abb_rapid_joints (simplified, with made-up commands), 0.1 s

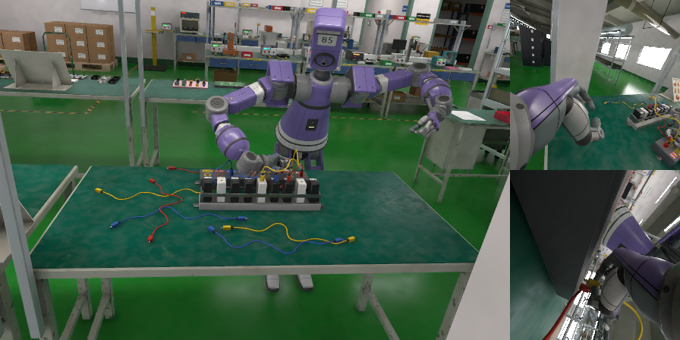R joints 84 65 -89 95 -25 80 -19, 357 -145 71, 17 96 -22, -98 17 -1, 1, tips 17 35 106, 19 57 109, 6 45 63, -10 43 55. L joints 68 111 -53 116 -7 36 148, 408 305 264, 4 -77 -64, -98 10 -18, 8, tips 18 -30 107, 18 -64 108, 6 -43 74, -10 -40 66. Torso joints 413. Base. Camera 1753 -503 692, -91 13 -40, 11 99 7
T_ROB_R: MoveAbsJ [84.3,65.2,-88.5,94.8,-24.6,79.7,-18.6], v10, fine, tool0;
T_ROB_R: g_MoveTo 1.2;
T_ROB_R: Set_thumb [17.3,34.6,106.3];
T_ROB_R: Set_index [19.3,57.0,108.7];
T_ROB_R: Set_middle [6.1,44.6,62.6];
T_ROB_R: Set_ring [-9.9,43.5,55.3];
T_ROB_L: MoveAbsJ [67.6,111.3,-53.2,116.5,-6.8,36.3,148.0], v10, fine, tool0;
T_ROB_L: g_MoveTo 8.3;
T_ROB_L: Set_thumb [17.7,-30.3,106.6];
T_ROB_L: Set_index [17.8,-63.8,107.7];
T_ROB_L: Set_middle [6.0,-43.5,74.4];
T_ROB_L: Set_ring [-10.0,-40.2,65.9];
Set_torso [413.2];
Set_base [0.0,0.0,0.0];

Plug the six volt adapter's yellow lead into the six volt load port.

T_ROB_R: MoveAbsJ [84.1,65.1,-88.6,94.6,-24.7,79.7,-18.8], v20, fine, tool0;
T_ROB_R: g_MoveTo 0.0;
T_ROB_R: Set_thumb [20.8,52.7,95.2];
T_ROB_R: Set_index [22.1,38.7,95.6];
T_ROB_R: Set_middle [6.1,44.6,62.5];
T_ROB_R: Set_ring [-9.9,43.5,55.2];
T_ROB_L: g_MoveTo 8.5;
T_ROB_L: Set_thumb [18.0,-29.4,106.3];
T_ROB_L: Set_index [17.6,-64.4,107.6];
T_ROB_L: Set_middle [6.0,-43.5,75.2];
T_ROB_L: Set_ring [-10.0,-39.9,66.4];
Set_base [0.2,-0.2,0.0];
